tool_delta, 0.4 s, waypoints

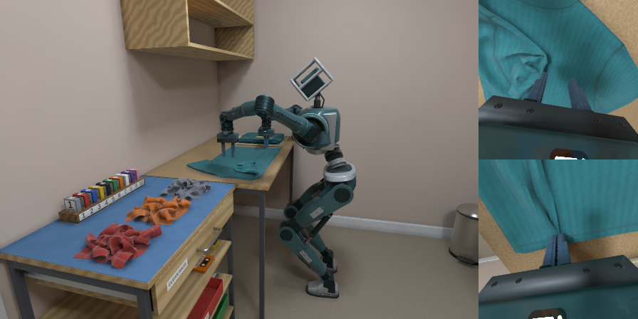R 183 474 2030, 1 100 0, -96 1 30, 2. L -68 414 1570, 1 100 0, -95 1 30, 41. Base. Camera 1303, -1 27 96, 100 2 0

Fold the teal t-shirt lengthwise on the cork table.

R499502502500500500499 L500500500
